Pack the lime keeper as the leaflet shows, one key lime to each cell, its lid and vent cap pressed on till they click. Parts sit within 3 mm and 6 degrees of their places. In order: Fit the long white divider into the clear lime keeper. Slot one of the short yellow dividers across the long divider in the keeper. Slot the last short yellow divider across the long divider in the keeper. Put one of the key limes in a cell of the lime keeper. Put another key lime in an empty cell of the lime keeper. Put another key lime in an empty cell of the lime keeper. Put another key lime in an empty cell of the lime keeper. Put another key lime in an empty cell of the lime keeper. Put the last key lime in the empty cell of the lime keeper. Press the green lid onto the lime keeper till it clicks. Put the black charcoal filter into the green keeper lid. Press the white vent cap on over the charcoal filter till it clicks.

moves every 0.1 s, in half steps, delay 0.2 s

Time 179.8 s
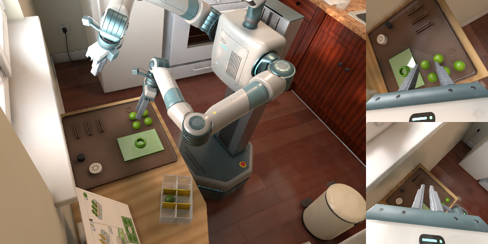C549 R434673458463590522551500586017e469616527 L471742470467592479490518598054e531688409

hold
L499498510
hold
hold
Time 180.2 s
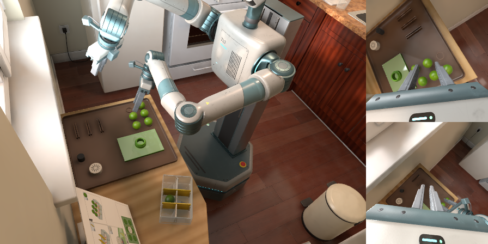C549 R434673458463590522551500586017e469616527 L467743480469593479494520598054e525686418

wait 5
L504498498
hold
hold
L502500498
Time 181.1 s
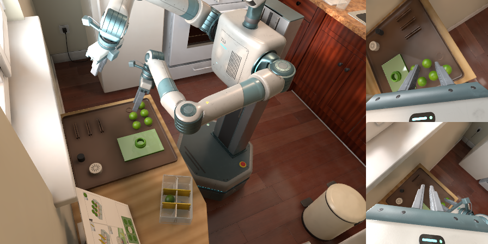C549 R434673458463590522551500586017e469616527 L467743480468593479494520598054e525685418

hold
hold
L500504500
L498510498
L494520496
